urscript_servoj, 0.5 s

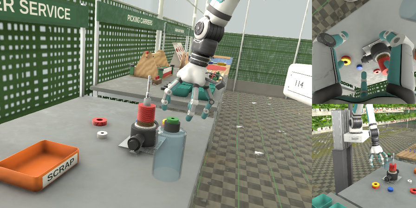R joints 51 25 130 20 17 -54, 350 -317 129, 17 -5 -98, 95 -27 18, 123, tips 0 -70 146, 66 -22 147, 41 56 147, -41 56 146, -66 -21 147. Torso joints 716. Base. Camera 545 454 353, -13 -96 -27, -99 11 9
servoj([0.8884, 0.4369, 2.2693, 0.3523, 0.2982, -0.9392])
rq_move(57)
set_thumb([0.000, -0.070, 0.146])
set_index([0.066, -0.022, 0.147])
set_middle([0.041, 0.056, 0.147])
set_ring([-0.041, 0.056, 0.146])
set_little([-0.066, -0.021, 0.147])
set_torso([0.716])
set_base([0.000, 0.000, 0.0000])

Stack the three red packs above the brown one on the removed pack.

servoj([0.7788, 0.5422, 2.2003, 0.4912, 0.2351, -1.0001])
rq_move(56)
set_middle([0.041, 0.056, 0.146])
set_little([-0.067, -0.021, 0.147])
